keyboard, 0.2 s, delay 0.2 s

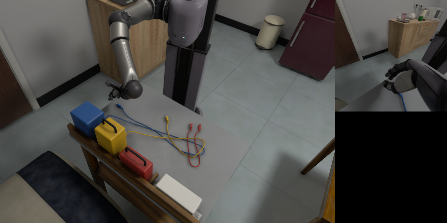R -206 720 736, -66 75 -4, 9 14 99, 9, tips 13 30 103, 19 50 104, 5 52 104, -8 34 55. Base. Camera 788, 5 73 68, 100 -7 0

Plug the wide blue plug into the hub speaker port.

> d15 s3 e9 l8 x9 thumb -1 -9 3 index 2 5 2 middle 0 3 2 ring 0 -1 1
